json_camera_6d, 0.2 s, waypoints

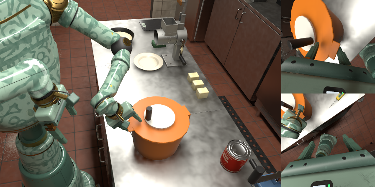R -219 96 743, 21 67 71, -10 74 -67, 92. L -33 129 1045, 49 46 74, -79 59 15, 58. Camera 1905, 5 -72 -69
{"right": {"position": [-0.219, 0.096, 0.743], "rotation": [0.972, -0.071, -0.222, -0.099, 0.735, -0.670], "gripper": 0.092}, "left": {"position": [-0.033, 0.129, 1.045], "rotation": [0.369, 0.661, -0.653, -0.790, 0.593, 0.154], "gripper": 0.058}}

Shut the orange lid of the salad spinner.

{"right": {"position": [-0.219, 0.096, 0.743], "rotation": [0.972, -0.071, -0.222, -0.099, 0.736, -0.670], "gripper": 0.092}, "left": {"position": [-0.033, 0.132, 1.048], "rotation": [0.368, 0.661, -0.653, -0.790, 0.593, 0.154], "gripper": 0.058}}
